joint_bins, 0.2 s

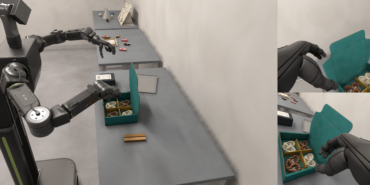R joints 66 63 -64 106 101 -48 -7, 520 -178 236, -3 33 -94, 71 68 21, 21, tips 13 22 104, 20 56 105, 6 56 105, -8 34 56, -18 33 50. L joints 59 70 -48 120 72 -45 47, 532 195 330, 22 -52 -83, -93 13 -33, 65, tips 13 0 105, 20 -75 106, 5 -79 106, -8 -34 55, -18 -33 50. Torso joints 798. Base. Camera 458 -1227 945, 17 83 -54, 98 -18 3

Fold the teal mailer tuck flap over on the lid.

144 115 125 128 91 122 182 68 128 128 128 128 128 128 128 128 128 128 128 128 128 128 128 111 122 127 114 118 157 134 140 128 122 128 128 134 128 128 135 128 128 128 128 128 128 128 128 128 128 128
